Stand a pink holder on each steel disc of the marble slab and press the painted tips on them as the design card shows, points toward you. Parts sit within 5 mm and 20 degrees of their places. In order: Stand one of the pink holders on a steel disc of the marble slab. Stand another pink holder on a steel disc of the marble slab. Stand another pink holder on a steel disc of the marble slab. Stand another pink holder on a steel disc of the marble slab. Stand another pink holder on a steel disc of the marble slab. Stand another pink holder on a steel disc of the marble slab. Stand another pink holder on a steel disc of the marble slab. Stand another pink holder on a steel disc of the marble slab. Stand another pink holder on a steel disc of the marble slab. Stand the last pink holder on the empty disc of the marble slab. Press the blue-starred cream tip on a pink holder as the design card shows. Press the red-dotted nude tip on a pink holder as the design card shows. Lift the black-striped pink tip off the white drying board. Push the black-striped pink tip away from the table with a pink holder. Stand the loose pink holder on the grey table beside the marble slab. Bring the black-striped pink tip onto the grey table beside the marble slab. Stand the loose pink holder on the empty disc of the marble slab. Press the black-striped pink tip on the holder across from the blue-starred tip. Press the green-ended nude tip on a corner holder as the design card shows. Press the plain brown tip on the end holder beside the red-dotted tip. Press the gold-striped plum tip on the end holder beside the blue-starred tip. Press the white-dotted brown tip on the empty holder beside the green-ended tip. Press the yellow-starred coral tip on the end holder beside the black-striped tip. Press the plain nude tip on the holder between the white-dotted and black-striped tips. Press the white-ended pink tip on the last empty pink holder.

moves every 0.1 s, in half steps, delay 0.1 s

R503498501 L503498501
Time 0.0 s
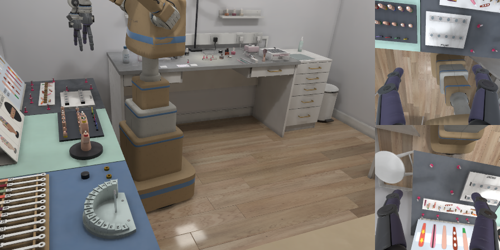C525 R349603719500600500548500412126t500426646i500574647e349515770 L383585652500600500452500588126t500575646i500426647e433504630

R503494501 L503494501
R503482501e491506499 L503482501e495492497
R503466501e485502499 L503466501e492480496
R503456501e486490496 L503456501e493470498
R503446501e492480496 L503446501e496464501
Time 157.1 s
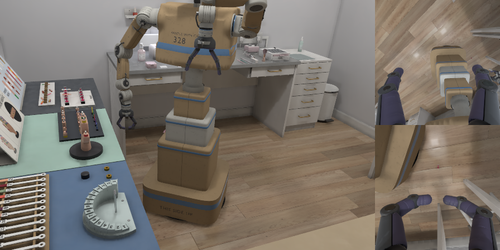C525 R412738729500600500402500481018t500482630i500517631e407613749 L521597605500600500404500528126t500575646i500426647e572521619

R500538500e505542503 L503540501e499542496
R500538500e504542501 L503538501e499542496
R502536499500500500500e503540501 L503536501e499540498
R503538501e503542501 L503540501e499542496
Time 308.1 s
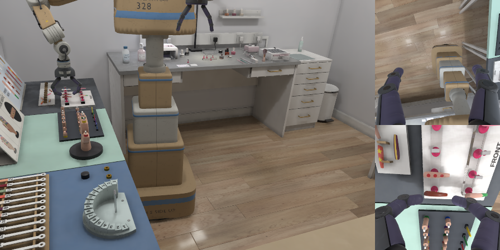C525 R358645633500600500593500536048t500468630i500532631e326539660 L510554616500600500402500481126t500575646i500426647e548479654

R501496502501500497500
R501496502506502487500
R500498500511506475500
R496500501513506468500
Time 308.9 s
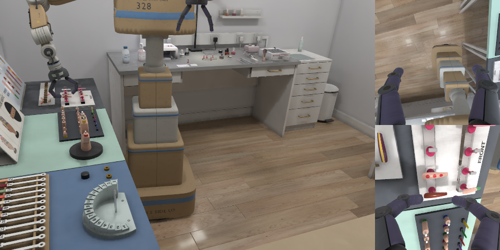C525 R357646632523597510592475530048t500468630i500532631e326538661 L510554616500600500402500481126t500575646i500426647e548479654

hold
R503498503
hold
hold
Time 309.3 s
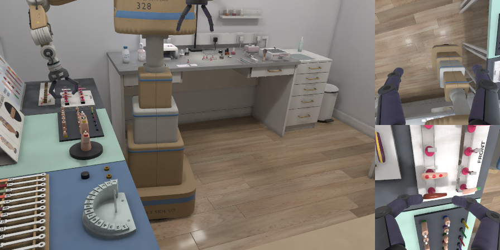C525 R358647632524597510592474530048t500468630i500532631e326539661 L510554616500600500402500481126t500575646i500426647e548479654

R503496503
R501496504
R499496503
R501494502
R501492502499500503500
R503490503494498513500
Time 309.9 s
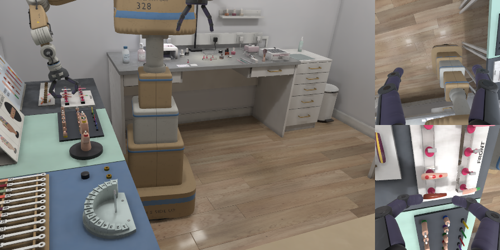C525 R358646633524597509592475530048t500467630i500532631e326538661 L510554616500600500402500481126t500575646i500426647e548479654

R503490503489494525500
R506494504487492532500
R505496503487494532500
R504496501490496520500
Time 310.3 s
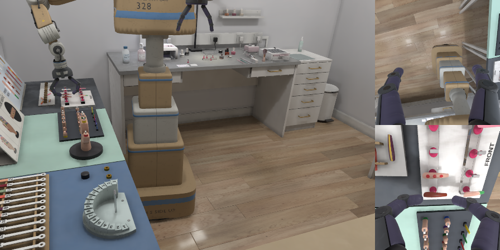C525 R358645633506600503593493535048t500467630i500532631e326538661 L510554616500600500402501481126t500575646i500426647e548479654

hold
hold
hold
R487496498
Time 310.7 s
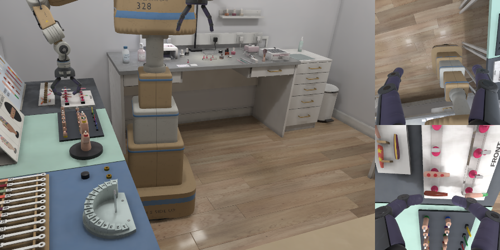C525 R358645632500600500593500536048t500467630i500532631e326539660 L510554616500600500402501481126t500575646i500426647e548479654

R472496491
R464500487
R462504487
R475506494
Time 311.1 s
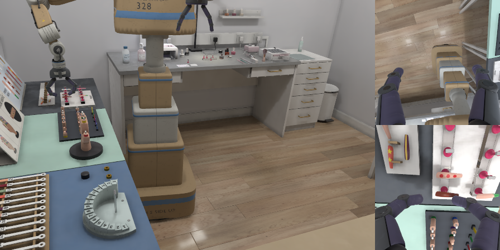C525 R352646630500600500593500536048t500467630i500532631e326538661 L510554616500600500402500481126t500575646i500426647e548479654

R493506498
R503498501
R499490504498496501500
R489484510498476501500
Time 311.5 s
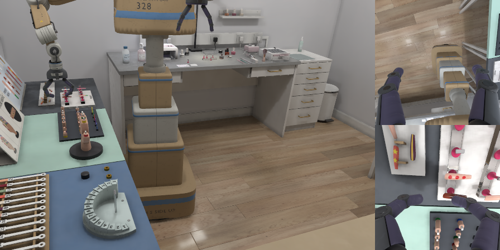C525 R349646629500600500593500537048t500467630i500532630e326538661 L510554616500600500402500481126t500575646i500426647e548479654

R479484518500452500500
R467492526500424500500
R458502533500404500500
R455510534500396500500
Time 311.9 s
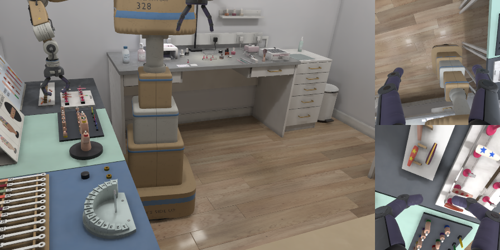C525 R344645633500600500570500572048t500467630i500532630e323534663 L510554616500600500402500481126t500575646i500426647e548479654

R453514535501394502500
R456522534500396500500
R460528530498406501500
R470532525498430501500
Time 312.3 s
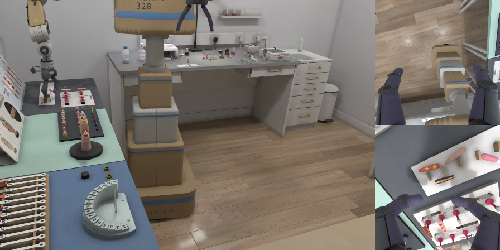C525 R334650640500600501501499600048t500467630i500532630e322531666 L510554616500600500402500481126t500575646i500426647e548479654

R482530515500456500500
R492518509500478500500
hold
hold
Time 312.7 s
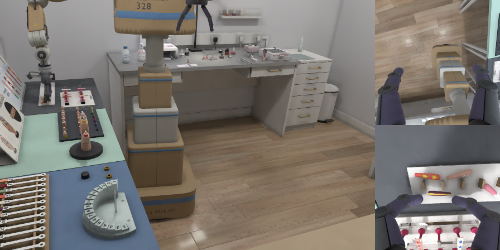C525 R331655643500600500472500596048t500467630i500532630e323535666 L510554616500600500402500481126t500575646i500426647e548479654

R501496502
R501500502
R501508502
R501516504500498500500
R503514503
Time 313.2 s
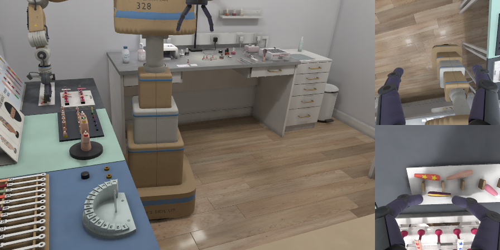C525 R330656643500600500473500596048t500467630i500532630e323535666 L510554616500600500402500481126t500575646i500426647e548479654

R503508501
hold
Rt500500501
R502498499t500504500i500493498
